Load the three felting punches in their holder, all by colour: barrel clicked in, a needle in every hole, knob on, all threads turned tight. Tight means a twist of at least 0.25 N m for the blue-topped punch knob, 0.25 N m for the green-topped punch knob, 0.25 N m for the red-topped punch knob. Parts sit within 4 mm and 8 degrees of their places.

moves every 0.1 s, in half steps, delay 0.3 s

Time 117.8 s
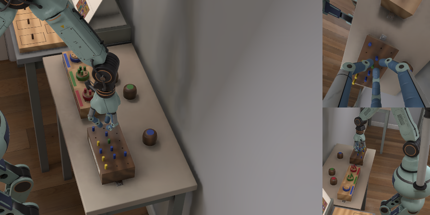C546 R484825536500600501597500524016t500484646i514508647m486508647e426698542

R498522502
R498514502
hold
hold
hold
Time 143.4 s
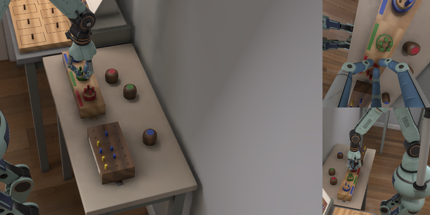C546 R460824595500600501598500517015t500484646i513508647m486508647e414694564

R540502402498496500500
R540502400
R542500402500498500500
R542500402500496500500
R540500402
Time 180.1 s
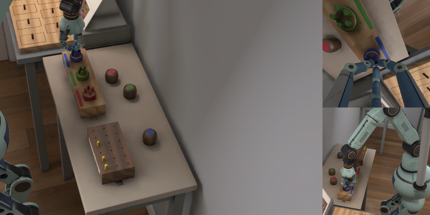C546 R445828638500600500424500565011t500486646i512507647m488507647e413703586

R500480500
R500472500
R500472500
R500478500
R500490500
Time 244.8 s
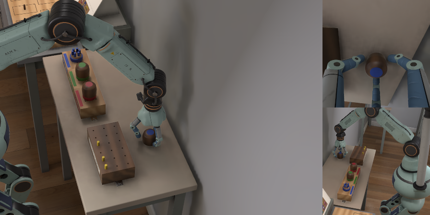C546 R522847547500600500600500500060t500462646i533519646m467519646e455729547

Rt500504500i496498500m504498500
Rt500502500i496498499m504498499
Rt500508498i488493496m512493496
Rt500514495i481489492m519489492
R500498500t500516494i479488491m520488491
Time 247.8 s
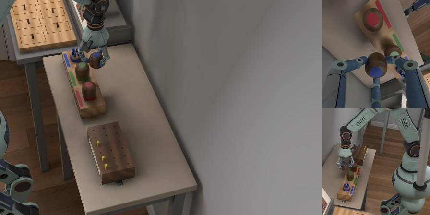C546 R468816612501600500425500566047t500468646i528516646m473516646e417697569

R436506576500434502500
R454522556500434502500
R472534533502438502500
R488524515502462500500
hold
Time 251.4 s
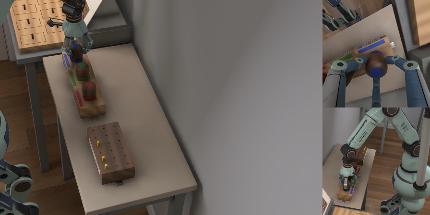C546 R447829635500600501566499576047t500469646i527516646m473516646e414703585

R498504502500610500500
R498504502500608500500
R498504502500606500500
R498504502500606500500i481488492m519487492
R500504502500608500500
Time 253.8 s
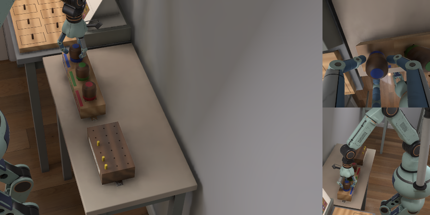C546 R447830636500600500466500406056t500464646i531519646m469519646e415704586

R500498500500400500500i501500500
R500498500500390500500
R500498500500390500500
R498498500500390500500
R498498498500390500500
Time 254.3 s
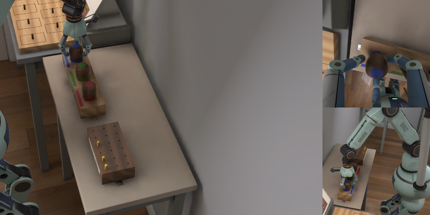C546 R447830636500600500519500402058t500462647i532518646m468519646e415704586

R498498498500390502500
R500500498500388502500
R500500500500390500500
R500500500500392500500
R500500498500390502500
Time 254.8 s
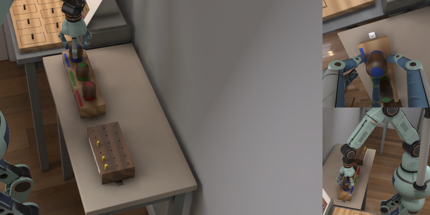C546 R447829636500600500594500467059t500462647i532518646m468519646e414704585

R500500498500388502500
R500500500500390500500
R500500500500390500500
R500500500500392500500
R502500500500388502500
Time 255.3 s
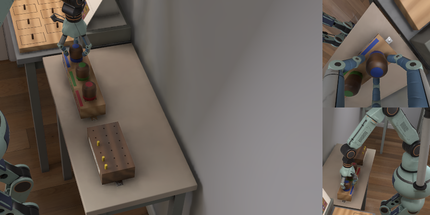C546 R447829635500600500576500565059t500462647i532518646m468519646e414703585

R502500500500390502500
R502502500500390500500
R500500500500388500500
R500500500500388500500
R502500500500390500500
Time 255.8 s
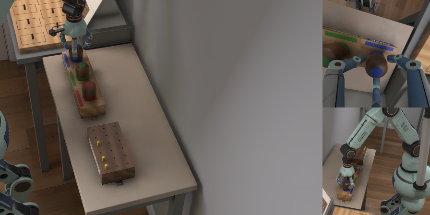C546 R447829635500600500484500599059t500462647i532518646m468519646e415704585

R500500500500392500500
R500500500500390502500
R500500502500390502500
R500500502500388500500
R500500502502390500500
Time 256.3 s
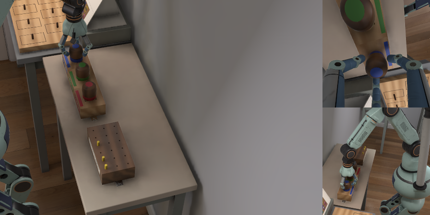C546 R447829635500600500407500536059t500462647i532518646m468519646e415704585

R500500500502390500500
R500500500500416500500
R500500500500458500500
hold
hold
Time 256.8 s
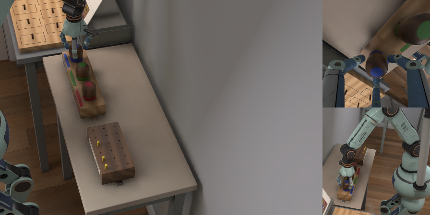C546 R447829636500600500420500440059t500462647i532518646m468519646e415704585

R500500500500500500500t500505500i496498500m504498500
hold
Rt500505500i496498500m504498500
Rt500505500i500501500m504497500
Rt500501500i499500500m500499500
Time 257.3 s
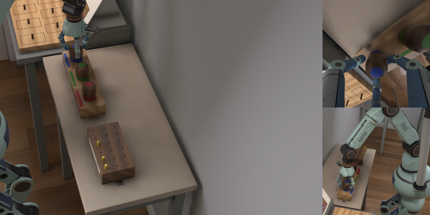C546 R447829636500600500427500431055t500465647i531518646m469518646e415704585

Rt500507498i491495498m508495498
Rt500513495i483490494m516491494
Rt500517494i479487491m521488491
R500500500500508500500t500516494
R500500500500546500500
R500500500500586500500
R500500500500606500500
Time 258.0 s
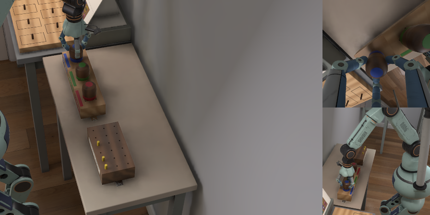C546 R447829636500600500427500432047t500469646i528516646m473516646e415704585

R500502500500610500500
R500502498500612500500
R500502498498612500500
R498502498498610500500
R498502498500610500500
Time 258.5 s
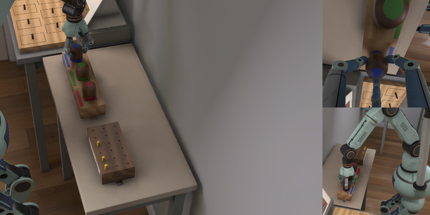C546 R448829636500600501401500510047t500469646i529515646m473516646e415704585

R498502498500610500500i479490491m518489492
R498502498500610500500
R498502500500612500500
R498502500500610500500
R498502500498612500500
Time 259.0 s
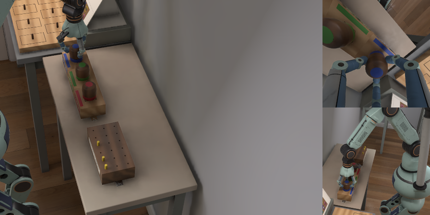C546 R447830635500600500458500591047t500469646i528516646m473516646e415704585

R498502500498610500500
R498502500500612500500
R498502500500610500500
R498502502500612500500
R500502502500612500500
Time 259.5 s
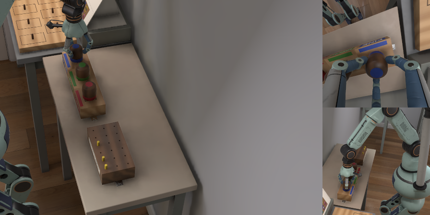C546 R447830635500600500557500582047t500469646i528516646m472516646e415704586

R500502502500610500500
R500502502500610500500
R500502502500612500500
R500502502500610500500
R500502502500610500500
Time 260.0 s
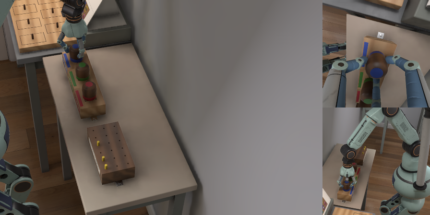C546 R447830636500600500600500493047t500469646i528516646m472516646e415704586

R500502500500612500500
R500502500500610500500
R500502500498610500500
R500502500498610500500
R500502500500604500500
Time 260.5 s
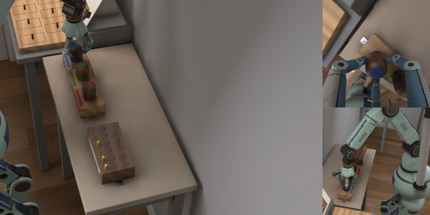C546 R447830636500600501544501410047t500469646i528516646m473516646e415704586

R500502500500566500500
hold
R500502500500504500500
hold
hold
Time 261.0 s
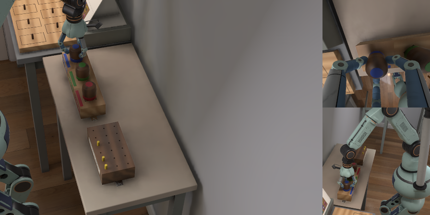C546 R447830636500600500466500406047t500469646i528516646m473516646e415704586

Rt500512496i485491494m515492494
Rt500504499i495497499m505497499
Rt500499500i501500500m499500500
Rt500497500i502502500m497501500
Rt500496500i503502500m497502500
hold
Rt500498500i501500500
Rt500498500i501500500m498501500
R500498500500492500500
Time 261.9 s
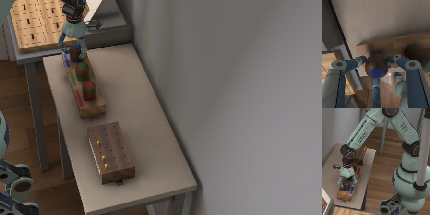C546 R447830636500600500465500406053t500466646i531518646m470517646e415704586

R500498500500454500500
R500498500500412500500i501501500
R500498502500392500500
R500498502500390500500
R498498500500390500500
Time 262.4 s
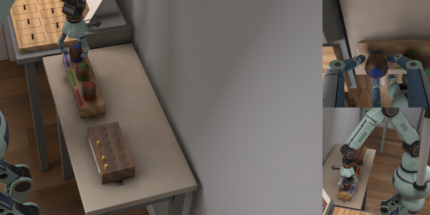C546 R447830636500600500489500401058t500463646i532518646m468519646e415704586

R498498498500390500500
R500500498500388502500
R500500500500388502500
R500500500500390500500
R500500498502392500500
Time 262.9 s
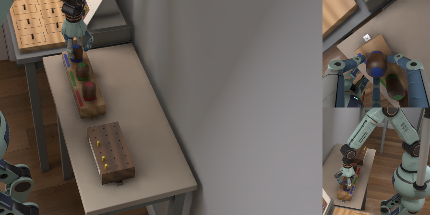C546 R447829636500600500579500439059t500463646i533519646m468519646e414704586

R500500498500390502500
R500500500500390500500
R500500500500390500500
R500500500500390500500
R500500500500390502500
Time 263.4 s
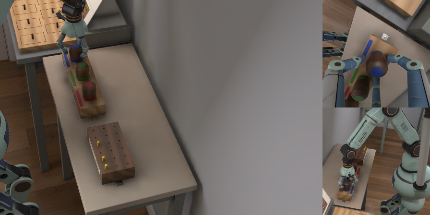C546 R447829635500600500592500538059t500463646i533519646m468519646e415704585

R500500498500390502500
R502500498500388500500
R502500500500390500500
R500500502500390500500
R500502500500390500500
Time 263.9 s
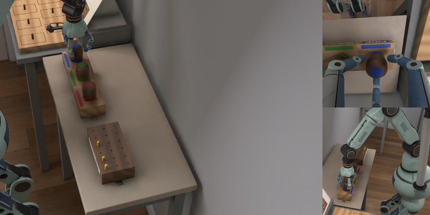C546 R447829635500600500514500599059t500463646i533519646m468519646e415704585

R502500500500390500500
R502500500500388500500
R500500502500390500500
R500500502500390502500
R500500500500390502500
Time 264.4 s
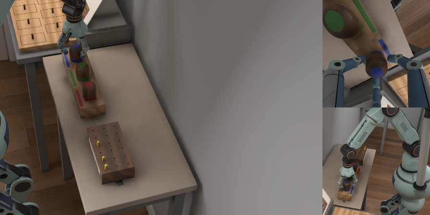C546 R448829635500600500422500562059t500463646i533519646m468519646e415704585

R500500500500390500500
R500500500500390500500
R500500502500398500500
R500500502502436500500
R500500500
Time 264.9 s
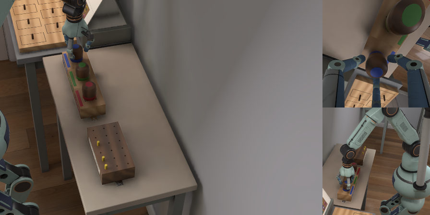C546 R448829636500600500407500464059t500463646i533519646m468519646e415704586

R500500498500496500500
hold
Rt500504500i497498500m503498500
hold
Rt500504500i497498500
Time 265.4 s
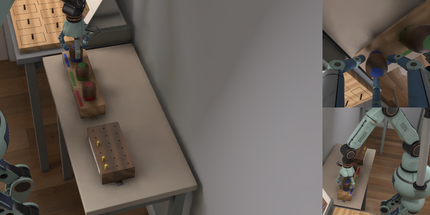C546 R448830636500600500428500431059t500463646i533519646m468519646e415704586

Rt500504501i497498501m503498501
Rt500504500i497498500
Rt500501500i499500500m501499500
Rt500506497i492496497m508495497
Rt500513495i484491494m516490493
R500500500500508500500t500517494i479488492m521488491
R500500500500544500500i480489492
R500500500500584500500m519489492
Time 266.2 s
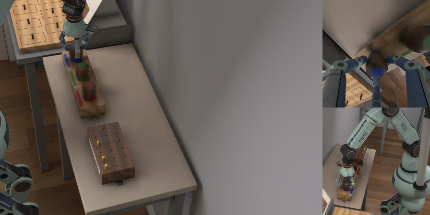C546 R448829636500600500428500431050t500468647i529517646m471517647e415704586

R500502500500602500500
R500502500500606500500
R500502500500604500500
R498502500500604500500
R498502500500606500500
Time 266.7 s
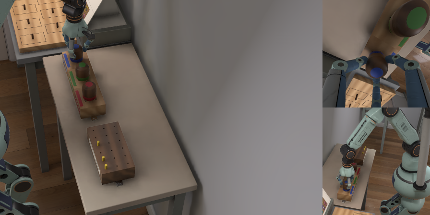C546 R448830636500600500403500477047t500469646i529516646m472517646e415704586

R498502500498606500500
R498502500498606500500
R498502500500604500500
R498502500500604500500
R498502500500608500500
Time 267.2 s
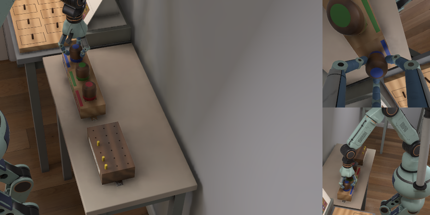C546 R448830635500600500427500569047t500469646i529515646m472516646e415704586

R498502500500606500500
R498502500500606500500
R498502502498606500500
R498502502498606500500
R498502502500606500500
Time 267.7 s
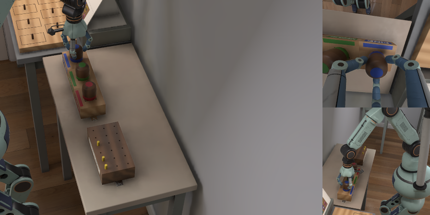C546 R447830635500600501517499598047t500469646i528515646m472516646e415704585

R500502502500604498500
R500502502500606498500
R500502502500604500500i480491493m519488492
R500502502500604500500
R500502502500606500500
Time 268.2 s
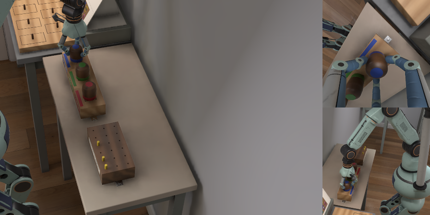C546 R447830636500600500592500539047t500469646i528516646m472516646e415704586

R500502500500606500500
R500502500500606500500
R500502500500604500500
R500502502500606500500
R500502500498608500500t500514495i478493492m517485492
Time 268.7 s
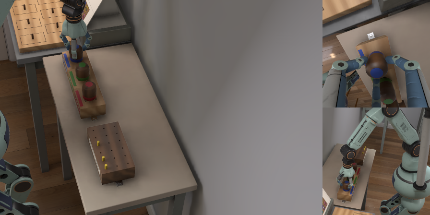C546 R447830636500600500583500444047t500469646i528516646m472517646e415704586

R502500500498598500500
R502500500500562500500i476498492m513481493
Ri475502493m510477493
R498500500500506500500t500514495i476505493m509474492
Ri476507493m509473492
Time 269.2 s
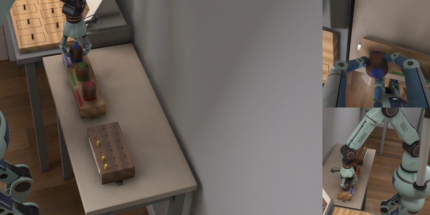C546 R447830636500600500501500400046t500470646i531509645m478523645e415704586

Ri476508493m508471492
Rt500511496i482503495m509479494
Rt500504499i494500499m504494499
Rt500499500i501499500m500501500
Rt500497500i503500500m497502500
Rt500495500i504502500m495502500
Rt500482500i513512500m483506500
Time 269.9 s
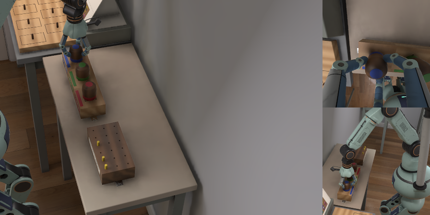C546 R448830636500600500492500400047t500469646i529509645m477524645e415704586

Rt500481500i519516500m480503501
Ri512514501m484501501
Rt500494500i504508500m491498500
Ri499503500
R500496500i499501500m498499500
